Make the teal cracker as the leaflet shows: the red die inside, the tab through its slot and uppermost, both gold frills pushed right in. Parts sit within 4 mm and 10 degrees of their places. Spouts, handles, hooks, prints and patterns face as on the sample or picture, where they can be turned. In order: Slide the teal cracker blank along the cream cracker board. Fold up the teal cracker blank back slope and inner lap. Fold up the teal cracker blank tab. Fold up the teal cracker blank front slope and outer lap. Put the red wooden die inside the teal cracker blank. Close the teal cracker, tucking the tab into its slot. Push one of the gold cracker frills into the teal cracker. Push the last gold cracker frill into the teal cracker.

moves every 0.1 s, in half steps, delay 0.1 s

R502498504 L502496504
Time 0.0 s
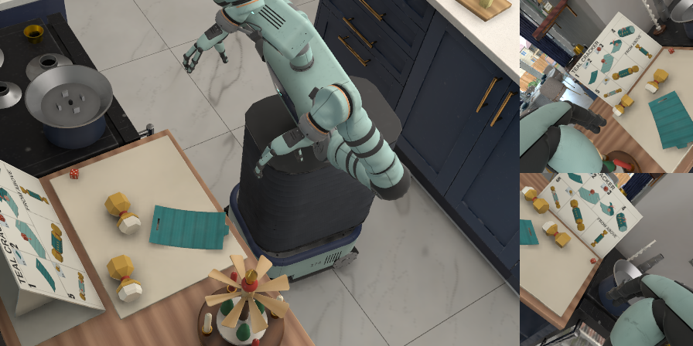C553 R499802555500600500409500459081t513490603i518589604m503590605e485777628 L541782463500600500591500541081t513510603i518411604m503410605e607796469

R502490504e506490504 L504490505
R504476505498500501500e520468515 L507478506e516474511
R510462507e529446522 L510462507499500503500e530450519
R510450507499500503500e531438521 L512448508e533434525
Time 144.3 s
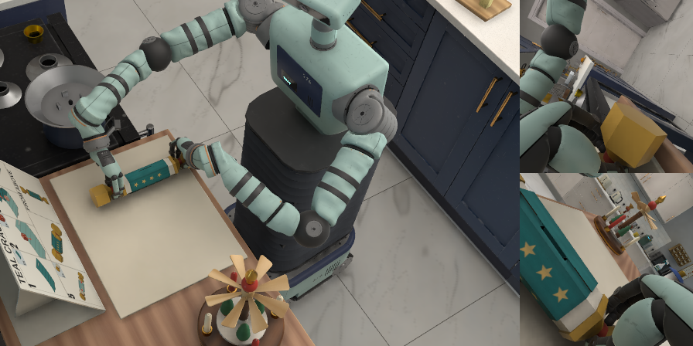C553 R446854489502597474557478421020t512522604i518554605m504555605e464820581 L484855517470595508549523416019t513478604i518448604m504445605e568837459

R512498508501500497500 L490498493
R514498507 L490498493
R515496509 L491498495
R513496510 L493496494
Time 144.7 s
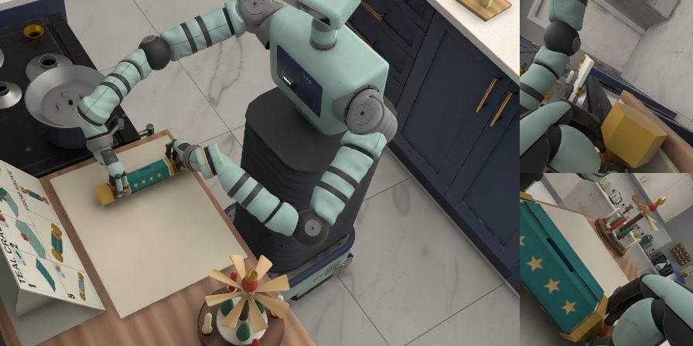C553 R448854491503597475556478421020t512522604i518554605m504555605e463821584 L481855515469595508549523416019t513478604i518448604m504445605e567836459

L497496497
Lt498488496i500505499
hold
hold
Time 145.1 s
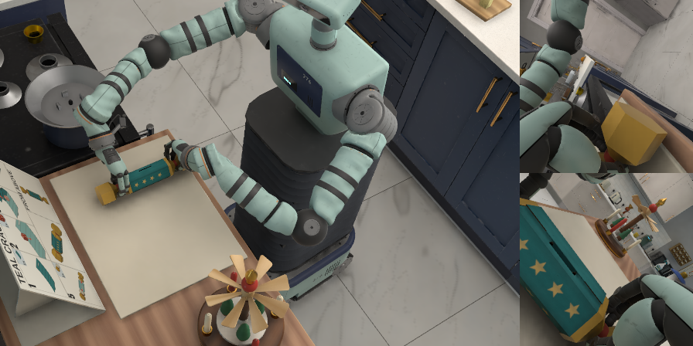C553 R448854491503597475556478420019t511522604i517554605m504554604e463822585 L481855515469595508549523416019t514477604i518447605m504444605e567836459

Rt503512497m500495498
R505498502t502506499i500496499m500497499 L502498499t499495499i500503499m500503499
R503500501t500501500i500499500m500499500 L503500501t500500501i500500499m500501500
R501504502t500499500i500501500m500501500 L503504501t500501500i500499500m500499500
R501506502t500498500i500502500m500502500 L503506501t500501500i500498500m500498500
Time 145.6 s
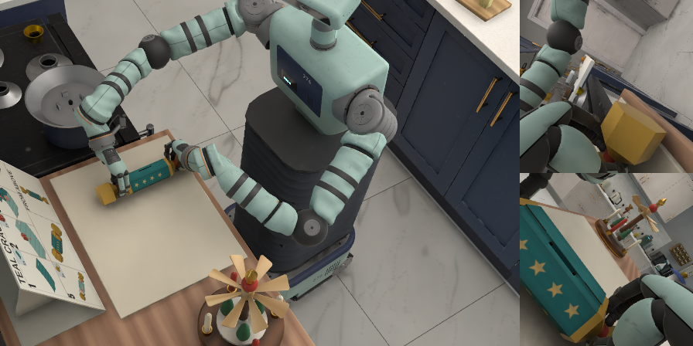C553 R448854491503597475556477421021t512521604i517554605m504554605e463822584 L481855515468595508549523416021t514478604i518446605m504444605e567837459

R503508501t500498500i500503500m500503500 L502508499t500502499i500498500m500497500
R503506501t500497500i500503500m500503500 L502506499t500503500i500497500m500497500
R501500502t500492500i500510500m500509500 Lt499509500i500490500m500492500
R501498502t501487500i500514500m500514500 L503498503t499514501i500484501m500487500
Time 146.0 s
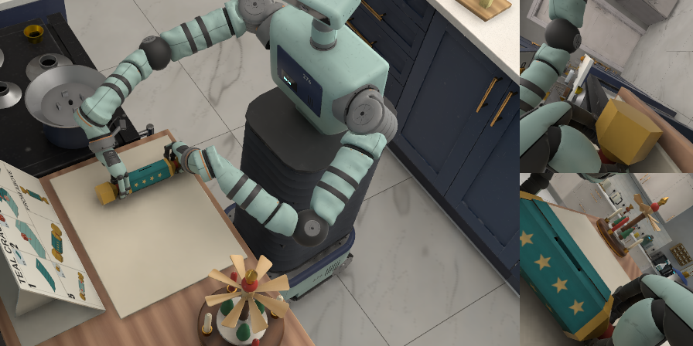C553 R448856491503597475556478421027t511519604i517558605m504558604e464823584 L481857514469595508549523416026t514480604i518444605m504440605e568837460

R503492501t501483500i501518500m500518500 L503492503t499518500i500481500m500483500
R503482501t501481500i501519500m500519500 L501484502t499519500i500481500m499482500
R503470503t501481499i500515501m500519501 L501472502t500520498i500482499m499482500
R503456503i500510500m500514501 L503460501i500487499m500486500
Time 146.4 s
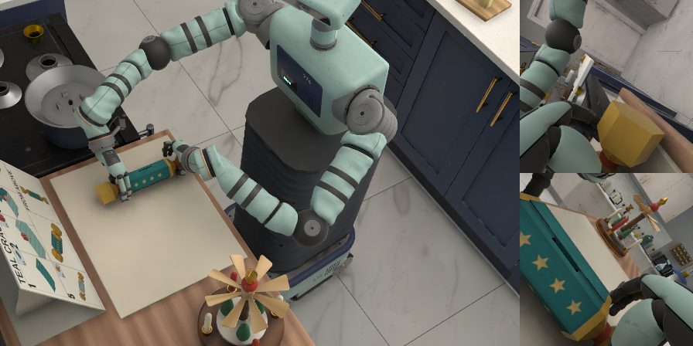C553 R448854491503597475556478421066t512499605i518579605m504578605e463821584 L481855515469595508549523416066t513500605i518422605m504421605e567836459

R503442501i500507499 L505446502t500508499i500492499m500492500
R504430498 L509432505
R504428498i500503499 L523432512e493468490
R504438498 L542442521
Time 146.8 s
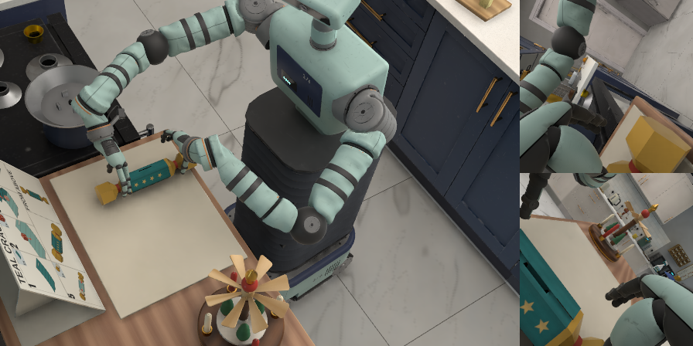C553 R448841490503597475556478421081t513490603i518588605m503589606e462814584 L482842515469595507549523416081t513511603i518411604m504411606e565828456

R505450498 L549456527
R505464498 L544468524
R504480498 L535476520
R503490501 L524482514
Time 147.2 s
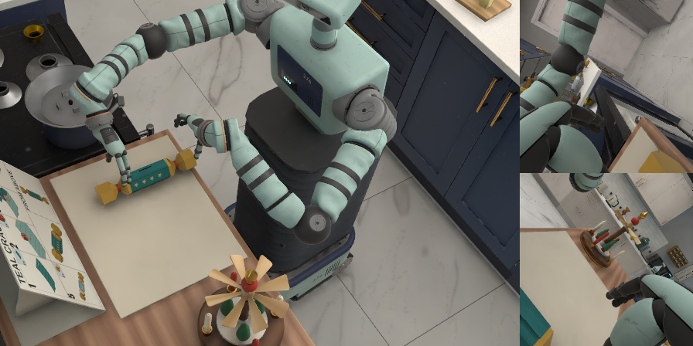C553 R449832490503597475556478421081t513490603i518589604m503589606e461810582 L492834520468595507549523416081t513511603i518411604m504411606e567824453

L514488507
L506494504
hold
hold
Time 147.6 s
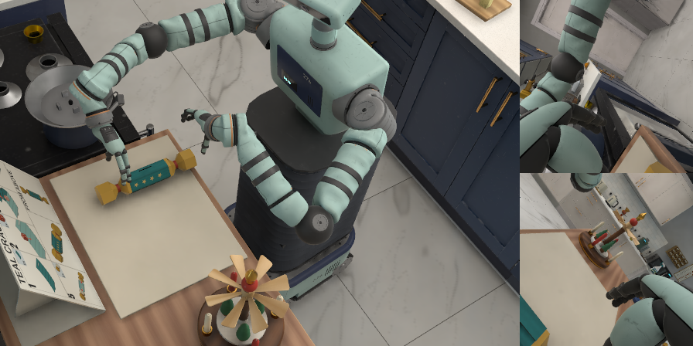C553 R449832490503597475557478421081t513490603i518589604m503589606e461810582 L494832522469595508549523416081t513511603i518411604m504411606e567823453

hold
hold
hold
hold
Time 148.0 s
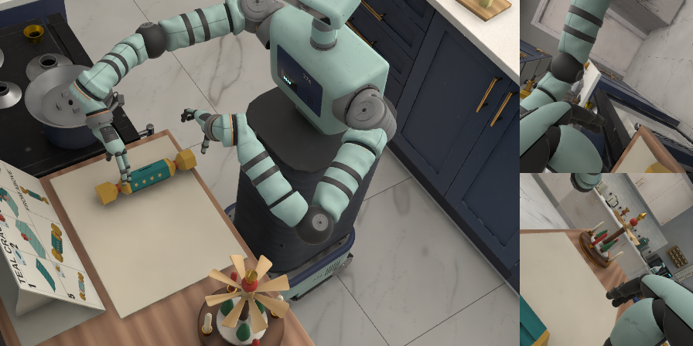C553 R449832490503597475557478421081t513490603i518589604m503589606e461810583 L494832522469595508549523416081t513511603i518411604m504411606e567823453

hold
hold
hold
hold
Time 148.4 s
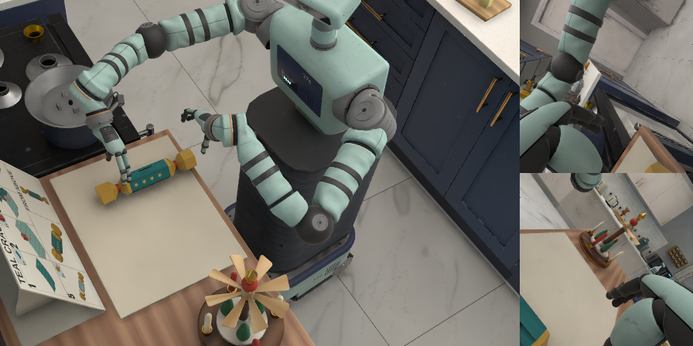C553 R449832490503597475556478421081t513490603i518589604m503589606e461810583 L494832522469595508549523416081t513511603i518411604m504411606e567823453

done
